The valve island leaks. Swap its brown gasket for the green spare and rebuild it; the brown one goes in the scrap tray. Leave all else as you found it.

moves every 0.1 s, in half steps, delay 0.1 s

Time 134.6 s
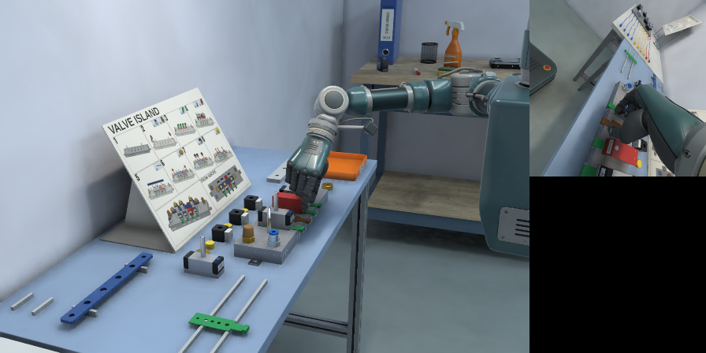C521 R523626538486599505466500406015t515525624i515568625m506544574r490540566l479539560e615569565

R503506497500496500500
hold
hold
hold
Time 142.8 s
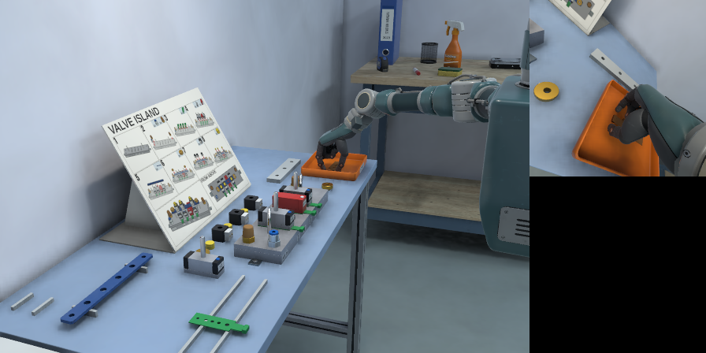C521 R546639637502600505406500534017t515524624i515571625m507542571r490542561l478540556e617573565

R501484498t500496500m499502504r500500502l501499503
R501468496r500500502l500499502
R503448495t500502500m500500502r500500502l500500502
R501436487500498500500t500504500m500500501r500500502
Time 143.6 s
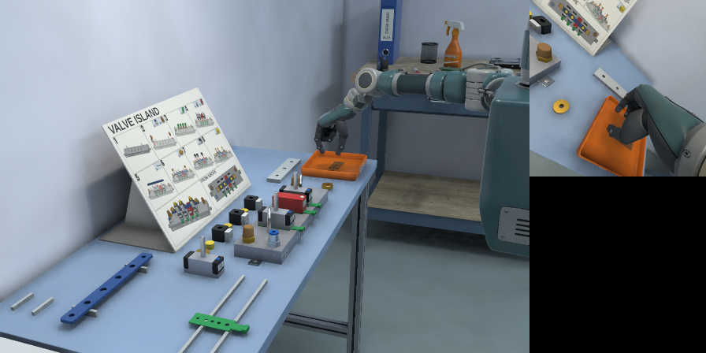C521 R541621623501600506402500521016t515525624i515569625m506543574r490541565l478539559e627566565

R467468387500472500500
R467468387498472500500
R469466386498472499500e512488499
R467466387498470499500e506490499
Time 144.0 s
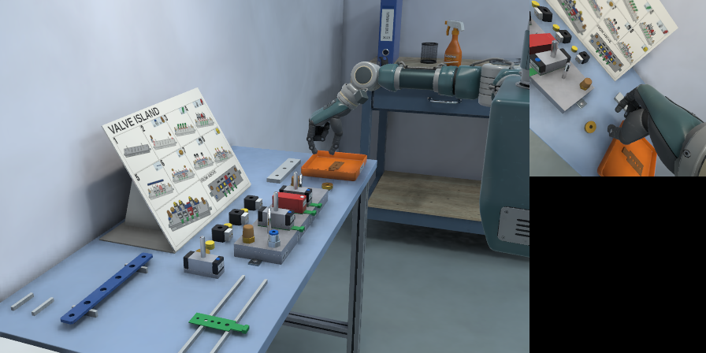C521 R534614600500600505400500502016t515525624i515569625m506543574r490541566l478539559e632563564

R467468387498470500500e500494500
R467470387498472500500e492498502
R467470387500472500500e486498503
R467474387500470500500
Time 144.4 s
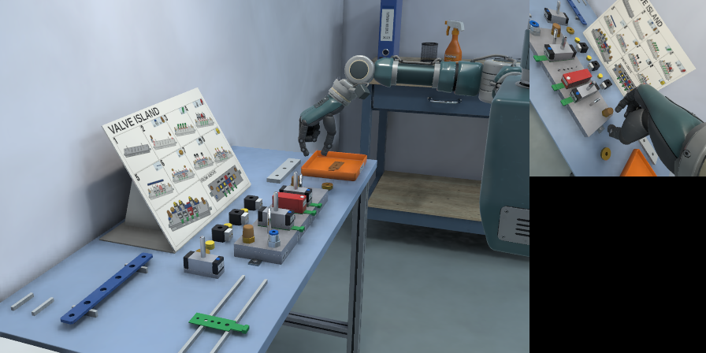C521 R528608580499600505401500484016t515525624i515569625m506543574r490541566l478539559e631562564

R466482385498470499500
R466490385498472499500
R466496385500472500500
R466498385500472500500
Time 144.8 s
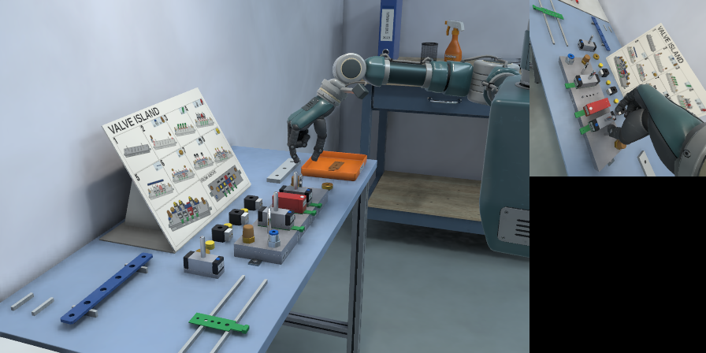C521 R521606557499600505407501464016t515525624i515569625m506543574r490541566l478539559e624563565

R466500383500472500500e445506504
R466502383498472500500e443506502
R466502385498472500500e436506500
R467506387500472500500e427510496
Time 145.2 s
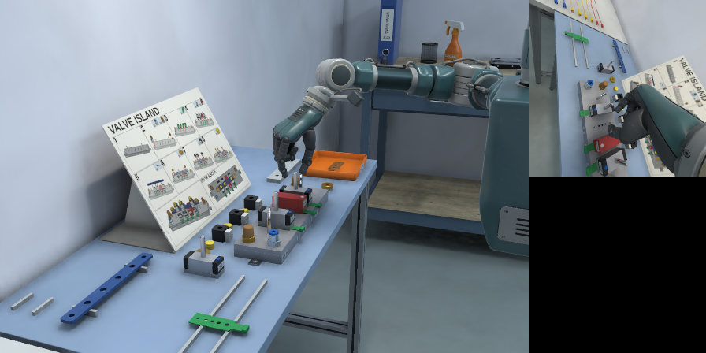C521 R512607530498600504417500444016t515525624i515569625m506543574r490541566l478539559e612565566

R467512387500472500500e424512493
R466518385500470500500e418516488
R467522387500470500500e415518483
R465522387500472500500e413520477
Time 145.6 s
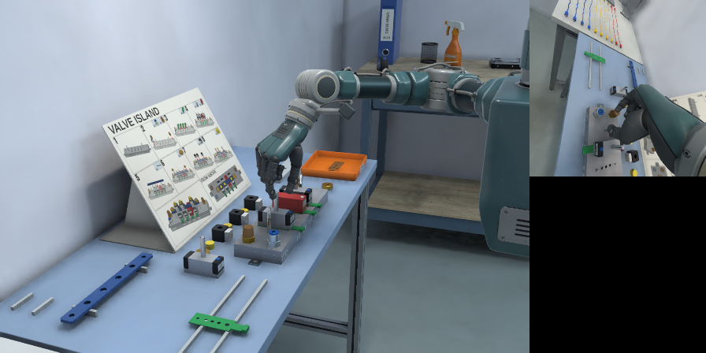C521 R506610510498600503429501429016t515525624i515569625m506543574r490541566l478539559e595568563

R467522387498472500500e412516471
R467522387498472500500
R467522389500472500500
R467522389500472500500
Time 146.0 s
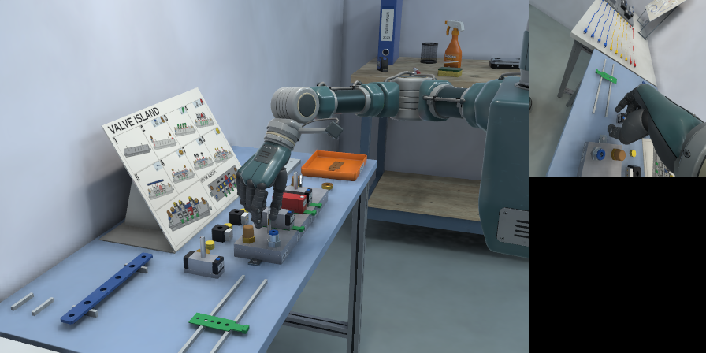C521 R498615487498600502445500416016t515525624i515569625m506543574r490541566l478539559e576571556

R467524387500472502500
R467522389499472502500e416516437
R469520394498474500500
R472518406500478500500
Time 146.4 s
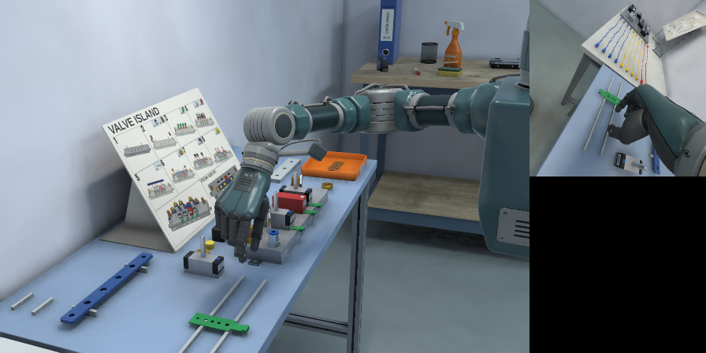C521 R491619464497600501463500407016t515525624i515569625m506543574r490541566l478539559e558575543

R480514431500484502500
R489506457500490502500
R496502483
R500500494500498500500
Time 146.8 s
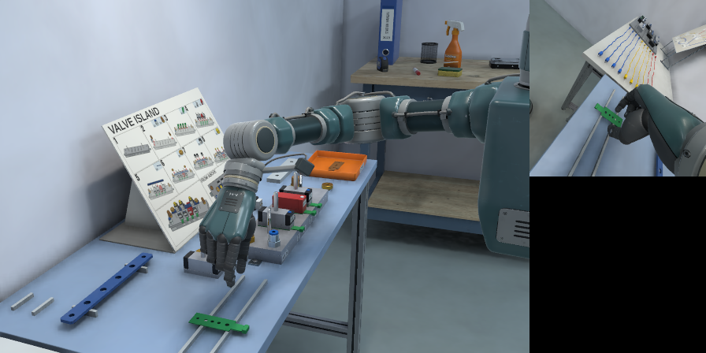C521 R488621454497600501471500404016t515525624i515569625m506543574r490541566l478539559e551576536

hold
R501500498
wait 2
R501500496
R508504482500502500500
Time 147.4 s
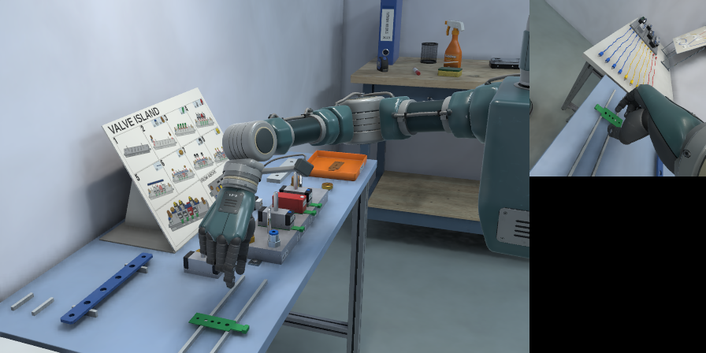C521 R488622454497600501471500404016t515525624i515569625m506543574r490541566l478539559e551577535

R515512463500506500500
R522528449500508500500
R523544446500508500500
R515564463e496528485
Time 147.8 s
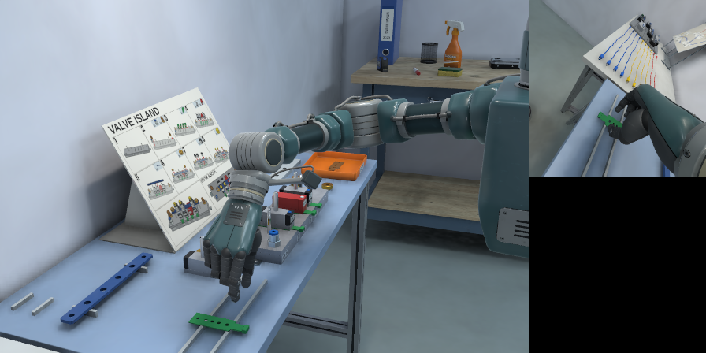C521 R492628444497600501466500406016t515525624i515569625m506543574r490541566l478539559e549579533

R506576484t500501500i500498500e504534491
R501564498t500503500i500496500e507530494
R502540500
R501516498t500503500i500496500
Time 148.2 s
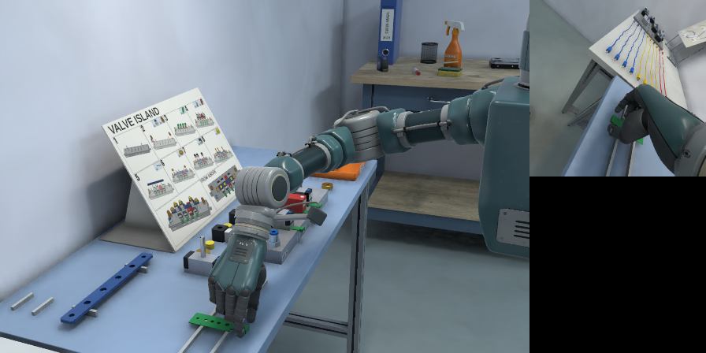C521 R493640444497600501466500406012t515528624i515566625m506543574r490541566l478539559e550585531

R501506498t500499500i499500500
Rt500503499i501496499m500500499r500500499l501500499
Rt500505499i501495499m500500497r500500497l501500497
hold
Rm500500497r500500497
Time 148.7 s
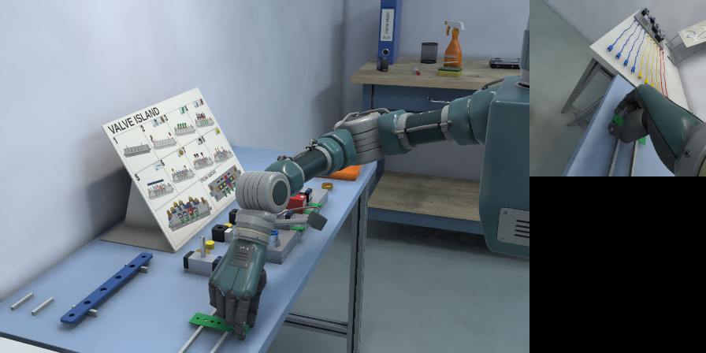C521 R493640443497600501466500406006t515531623i516562624m506543572r490540564l479539557e550585531

Rm500500497r500500497l500500498
Ri500498500m500500497
Rt500502500i500498500m500500497r500501498l500501498
Ri500497500m500501498
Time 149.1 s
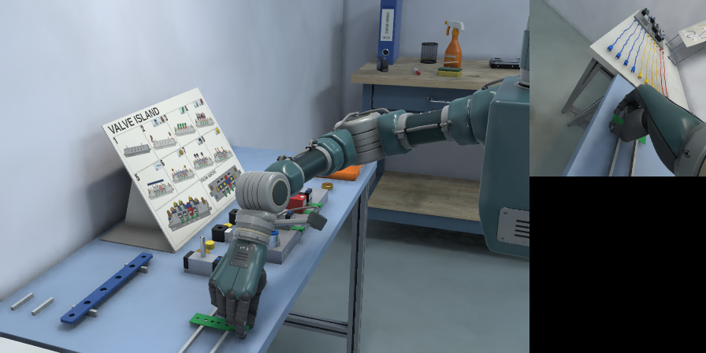C521 R493640443497600501466500406004t515532623i516561625m506543568r490540561l479539555e550585531

Rt500502500i500497499m500501498r500501499l500501499
Rt500502500i500497499r500501499
Rt500503499i500497499
hold
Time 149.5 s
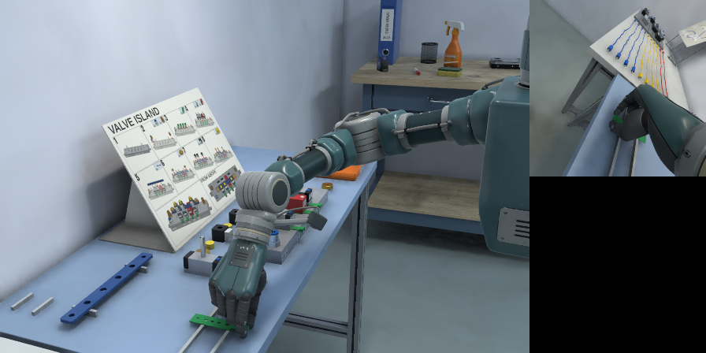C521 R493640444497600501466500406003t516534623i516559624m506544566r490542559l478541554e550585531

Rt500502500
hold
R500498498
Ri500498500
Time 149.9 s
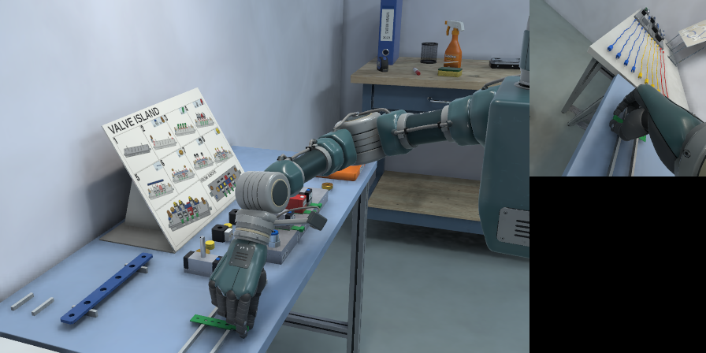C521 R493640444497600501466500406001t516535623i516559624m506544566r490542559l478541554e550585531

Rt500502500
Ri500497500
Rt500503499
Rt500503499i501496499
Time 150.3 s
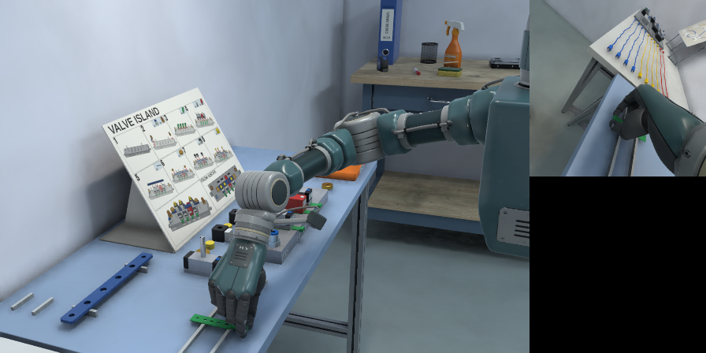C521 R493640444497600501466500406001t516535624i516558625m506544566r490542559l478541554e550585531

Rt500504499
hold
hold
R501480498
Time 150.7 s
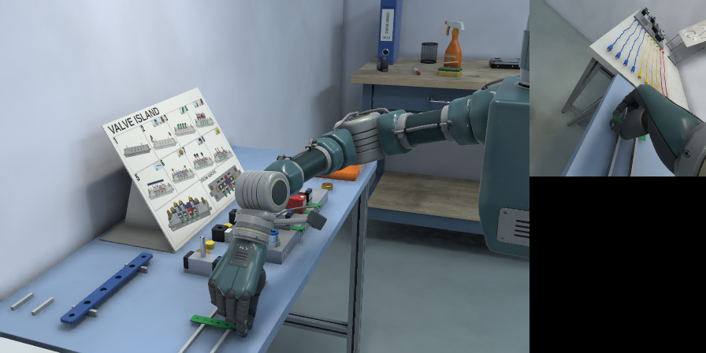C521 R493640444497600501466500406000t516536623i516557625m506544566r490542559l478541554e550585531

R501460498
R501444498
R503440497
R501436498
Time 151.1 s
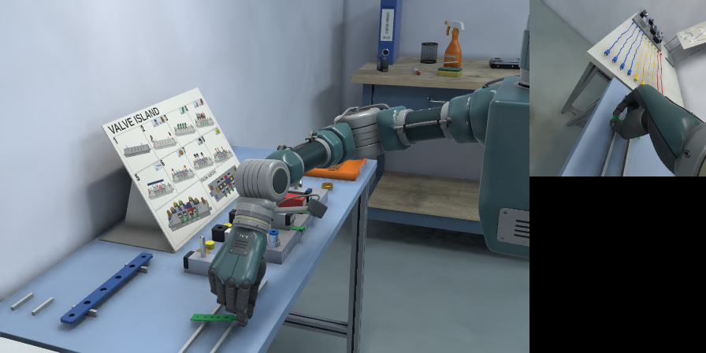C521 R493631444497600501466500406000t515536623i516557625m506544566r490542559l478541554e549580532

R501436498
R501436498
R504436501e495462505
R513440526500500502500e513462526
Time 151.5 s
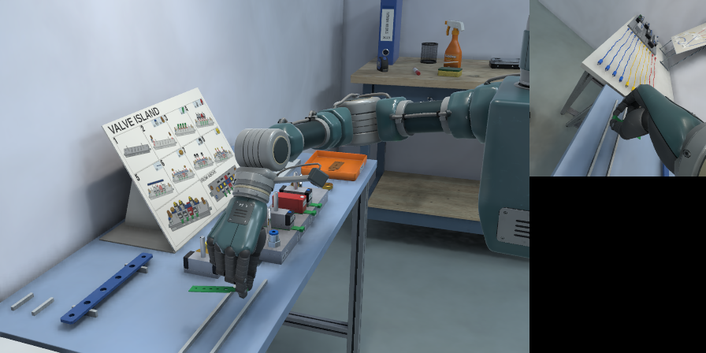C521 R493617444497600501466500406000t515536623i516557625m506544566r490542559l478541554e548573533

R521446559
R531462587501502504500
R536474600503502503500
R538480606503502503500
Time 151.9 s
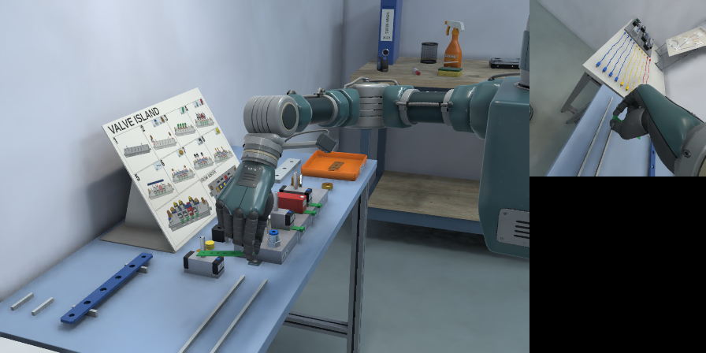C521 R497609457494600502465499406000t515536623i516557625m506544566r490542559l478541554e559569545

R538480606503500503500
R538482606503500503500e587490556
R538482606503500503500e592486553
R536480606501502506500
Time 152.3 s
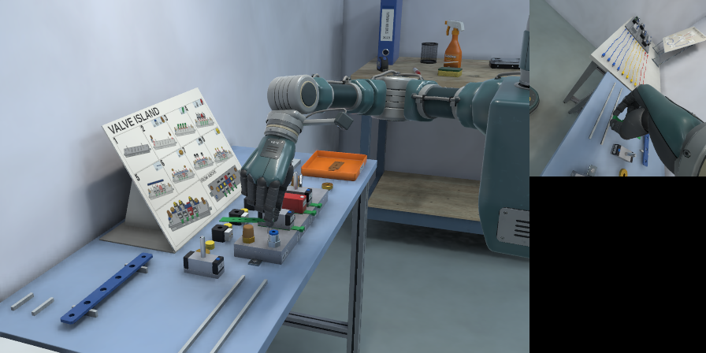C521 R505605480491600503465500406000t515536623i516557625m506544566r490542559l478541554e577567557

R538480606
R538480606503502503500
R535480605503500503500t502503499
R535480605503500503500
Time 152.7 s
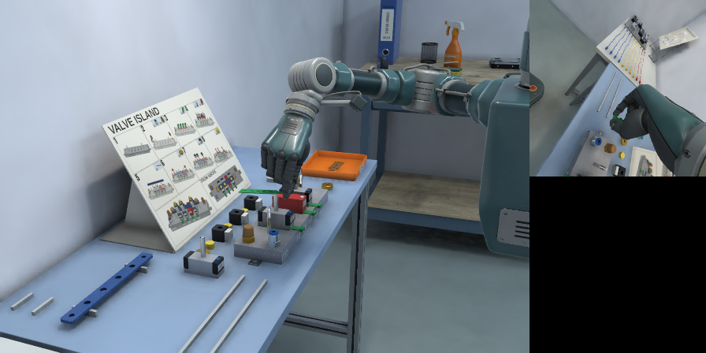C521 R513600506487599504464499407000t516536623i516557625m506544566r490542559l478541554e596567564

R536482606503502503500e582486514
R538486606503502505500
R535496603503502505500
R529536579503502503500
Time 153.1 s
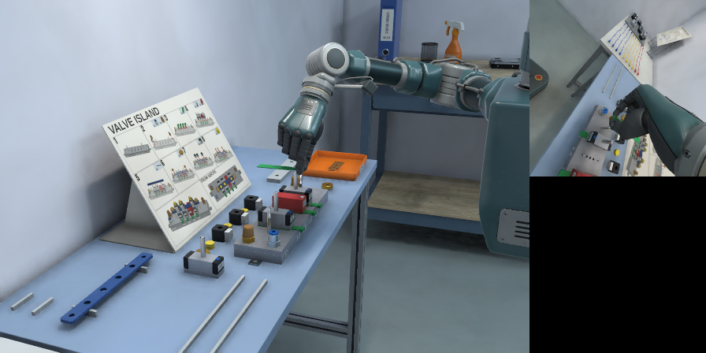C521 R520597526484598506463499407000t517537623i516557625m506544566r490542559l478541554e612565566

R518578555503502503500
R510604532503500503500
R507608519503500503500
R504590507t499503499e512516497
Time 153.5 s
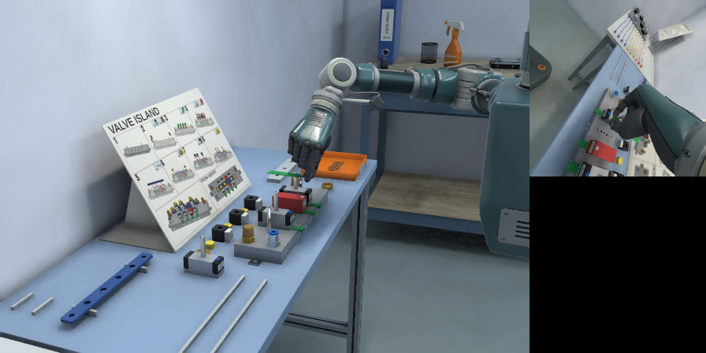C521 R523613537481598507462500407000t517537623i516557625m506544566r490542559l478541554e619569565

R502568501e506508499
R500542498
R500526498
R501510498
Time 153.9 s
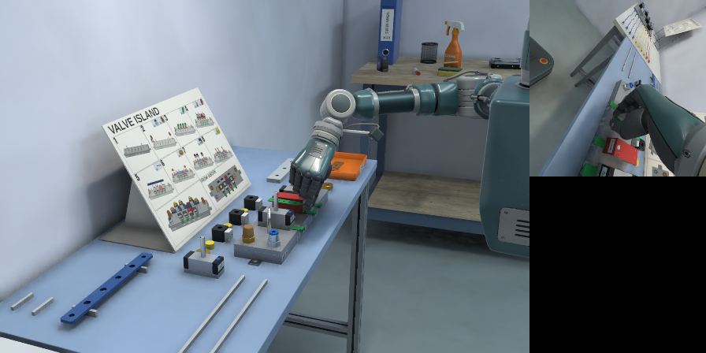C521 R524627538481598508462500407000t516537623i516557625m506544566r490542559l478541554e619571565

hold
R501498496
hold
hold
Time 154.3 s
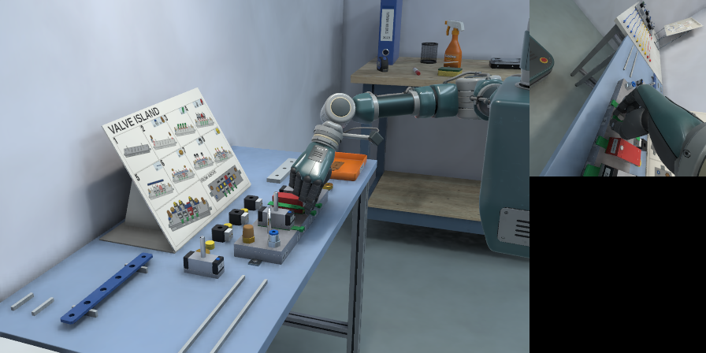C521 R524628538481598508462500407000t516537623i516557625m506544566r490542559l478541554e619571565

hold
R501508498501498504500
R501518498501496506500
R501520498501494506500
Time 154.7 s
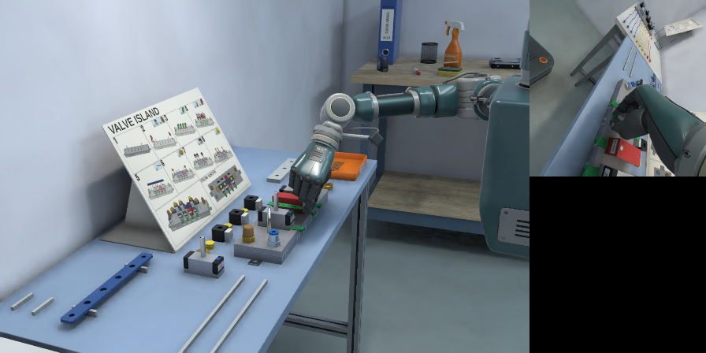C521 R524629538479597508463500407000t516537623i516557625m506544566r490542559l478541554e620572565

R500516498501494504500
R500512498
R501508498
R501504498
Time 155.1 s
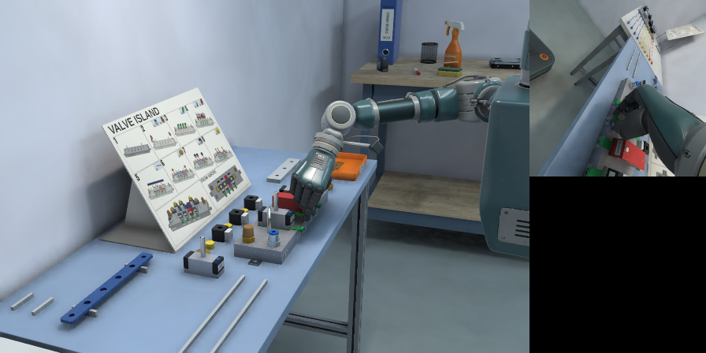C521 R523632538477597508466499406000t516537623i516557625m506544566r490542559l478541554e619573565

R501504498
hold
hold
hold
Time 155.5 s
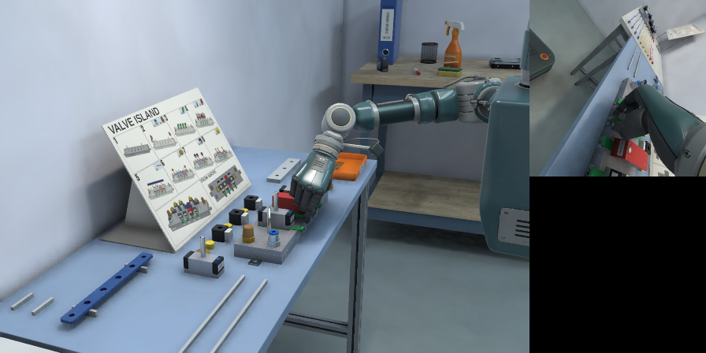C521 R524633538477597508466499406000t516537623i516557625m506544566r490542559l478541554e619573564

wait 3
R501498498500502502500t501502500i500498500
R501500498t500501500i500499500
Rt500499500i500501500
Rt500499500
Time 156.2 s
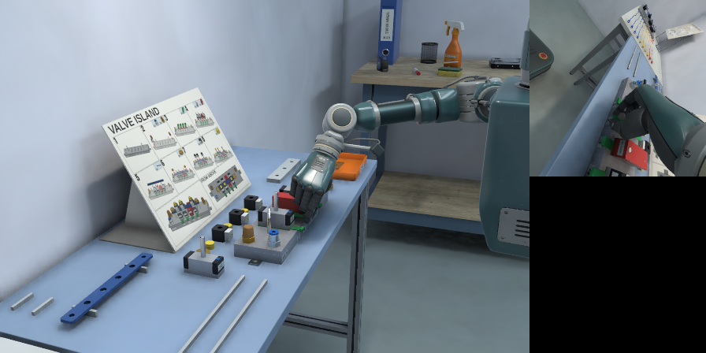C521 R524633538476597508465499406000t516536624i516558625m506544566r490542559l478541554e620573564

Rt500498500i500502500
Rt500498500i500502500
Rt500494500i500506500m500500501r500500501l500500501
Rt500493500i499507500m500499503r500500502l500500502
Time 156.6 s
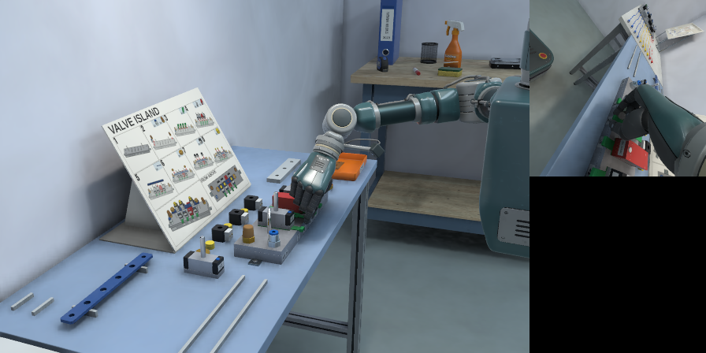C521 R524633538476597508465499406003t516534624i516560625m506544566r490542559l478541554e620573564

Rt500493500i499506500m500499505l500500503
Ri499504500m500500505r500500502l500500502
Rm500500505r500500502l500500502
Rm500500502
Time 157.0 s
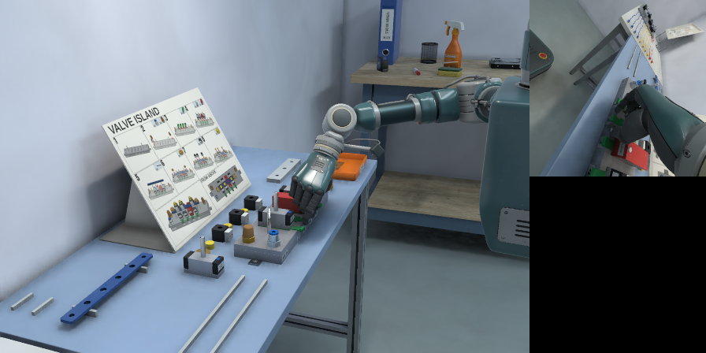C521 R524633538476597508465499406014t516526624i516568625m507543571r490542562l478541557e620573564

Rm500500502r500500502
R499500496l500500501
Rr500500502
R501500498r500499501
